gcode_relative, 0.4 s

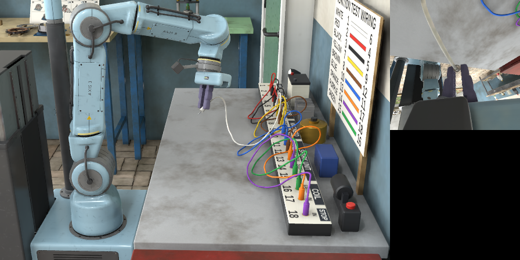R 368 38 123, -14 -34 -93, 66 -73 16, 10. Base. Camera 412 -1302 597, -5 92 -38, 100 4 -1

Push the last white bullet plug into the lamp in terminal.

G91 G1 X22.0 Y94.3 Z12.2 A6.3 B-8.7 C-5.2 S0.0
